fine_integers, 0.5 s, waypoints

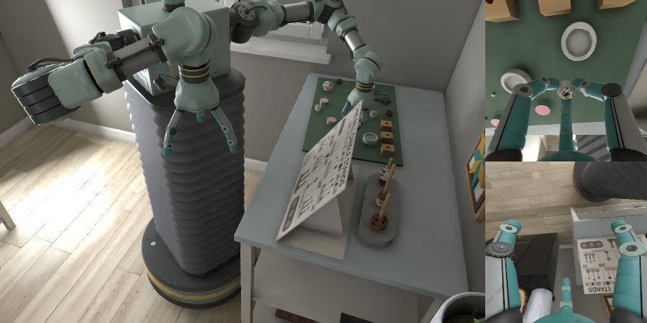R 423 -157 371, 0 0 -100, 0 100 0, 142, tips 0 -82 147, 71 41 147, -71 41 147. L 317 557 68, 0 0 -100, 90 -43 0, 25, tips 0 21 146, 18 -10 146, -17 -10 146. Base. Camera 1017 -458 857, -63 44 -65, 58 82 0
42346,-15689,37137,10,-31396,16,14210,0,-8182,14668,7072,4082,14673,-7071,4080,14674,31708,55738,6775,-26540,-16758,37,2484,0,2109,14605,1764,-1045,14597,-1715,-964,14648,0,0,0

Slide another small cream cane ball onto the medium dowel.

42411,-15714,37111,6,-31390,0,14210,0,-8180,14669,7068,4079,14675,-7068,4079,14675,48270,48591,17774,-24247,-19960,4,1037,0,1169,14217,580,-321,13960,-418,-260,13986,-3,-3,-1
